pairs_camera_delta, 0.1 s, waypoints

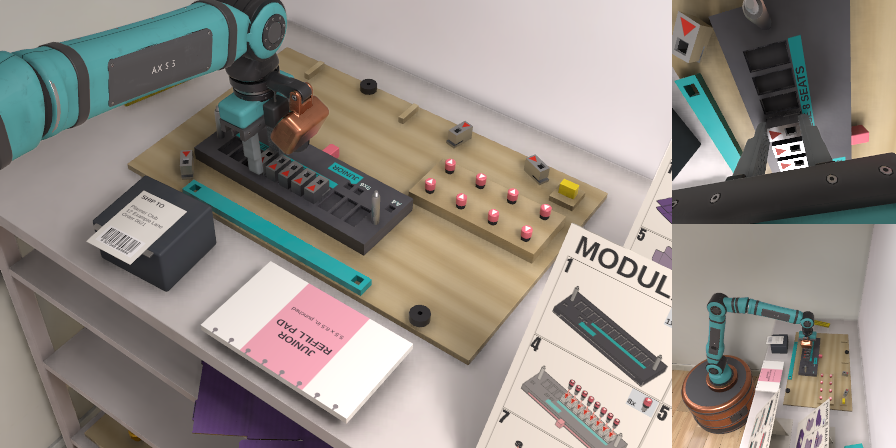R -102 -98 1431, 6 73 68, 63 -56 54, 34. Camera 1820, -1 -70 -71

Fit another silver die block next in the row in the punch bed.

position x=+0 y=+1 z=+1 rotation rx=-0.5 ry=-0.2 rz=-0.4 grip=+12
